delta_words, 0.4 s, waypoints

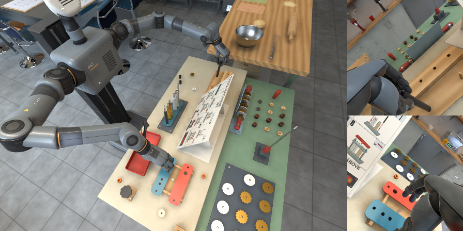R -91 725 212, -1 100 0, 89 0 -45, 70, tips 17 3 124, 28 90 125, 6 90 124, -16 90 121. L 286 730 876, 0 100 0, -84 0 54, 8, tips 16 -33 124, 24 -58 125, 6 -57 125, -13 -51 121. Base. Camera 857, -4 85 53, 100 5 0

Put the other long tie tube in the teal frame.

R right 0 close 1t500500500i500500500m500500500r500500500 L up 23 close 8t502490497i499507498m500503498r499499500
